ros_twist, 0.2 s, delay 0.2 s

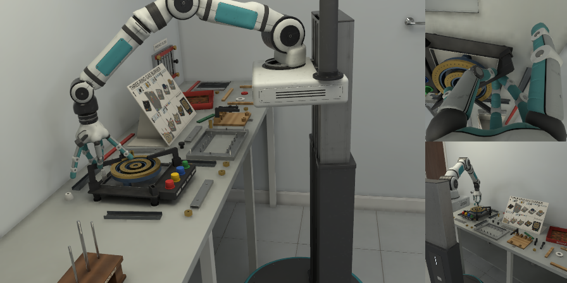R 683 213 127, -3 -2 -100, 55 -84 0, 4, tips 0 -10 146, 92 -30 145, 6 8 146, -6 8 146, -100 -32 140. Base. Camera 146 1563 735, 11 -92 -37, -99 -8 -8

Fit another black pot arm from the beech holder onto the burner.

twist: {linear: {x: 0.003, y: 0.003, z: -0.024}, angular: {x: 0.00, y: 0.00, z: 0.00}}
gripper: {position: 0.000}
thumb: {thumb_x: 0.000, thumb_y: 0.000, thumb_z: 0.000}
index: {index_x: 0.000, index_y: 0.000, index_z: 0.000}
middle: {middle_x: 0.000, middle_y: 0.000, middle_z: 0.000}
ring: {ring_x: 0.000, ring_y: 0.000, ring_z: 0.000}
little: {little_x: 0.000, little_y: 0.000, little_z: 0.000}
cmd_vel: {linear: {x: 0.000, y: 0.000}, angular: {z: 0.00}}
